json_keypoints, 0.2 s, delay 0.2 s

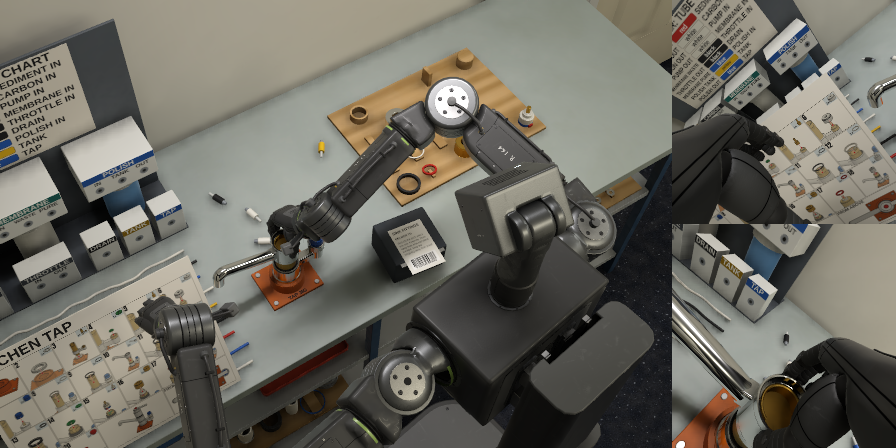R 493 111 150, 0 13 -99, 100 -6 -1, 47, tips 12 9 105, 17 68 105, 3 69 105, -11 63 102, -23 63 92. L 394 411 301, 0 0 -100, -100 0 0, 81, tips 13 10 103, 18 -89 104, 3 -90 105, -11 -90 102, -24 -88 86. Base. Camera -263 628 1597, 42 -36 -83, -65 -76 1
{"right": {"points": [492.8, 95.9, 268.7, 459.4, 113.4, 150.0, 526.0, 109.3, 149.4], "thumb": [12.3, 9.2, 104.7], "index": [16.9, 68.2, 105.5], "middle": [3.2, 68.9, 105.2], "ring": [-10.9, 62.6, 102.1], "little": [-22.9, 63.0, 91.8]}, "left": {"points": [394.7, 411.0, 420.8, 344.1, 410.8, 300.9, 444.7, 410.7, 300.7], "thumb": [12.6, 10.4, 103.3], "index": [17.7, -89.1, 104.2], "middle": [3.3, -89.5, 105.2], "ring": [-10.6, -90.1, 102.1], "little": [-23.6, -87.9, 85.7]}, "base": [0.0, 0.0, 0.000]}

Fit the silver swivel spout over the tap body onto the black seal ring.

{"right": {"points": [492.7, 96.0, 256.6, 466.8, 113.2, 137.8, 518.4, 110.0, 137.4], "thumb": [14.5, 52.3, 89.7], "index": [17.0, 42.3, 98.7], "middle": [4.0, 51.9, 101.2], "ring": [-10.3, 58.0, 101.3], "little": [-22.9, 62.9, 91.8]}, "left": {"points": [394.6, 410.8, 420.9, 344.0, 410.5, 301.1, 444.6, 410.4, 300.8]}, "base": [0.0, 0.1, 0.000]}
